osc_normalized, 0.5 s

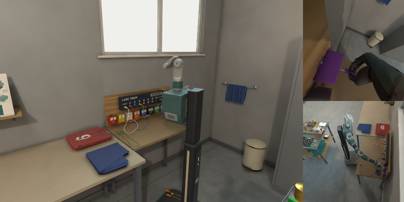R 513 -683 879, 26 17 -95, -44 -86 -27, 9, tips 15 34 124, 24 58 126, 6 59 125, -10 43 56, -22 42 51. Base. Camera -601 1145 1556, 59 -76 -26, -79 -61 0

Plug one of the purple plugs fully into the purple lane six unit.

[0.046, -0.011, 0.008, -0.011, -0.022, -0.013, 1.00, 0.011, 0.034, -0.015, -0.007, -0.018, -0.010, -0.002, -0.009, -0.004, 0.000, 0.000, 0.000, 0.000, 0.000, 0.000, -0.001, 0.000, -0.001]
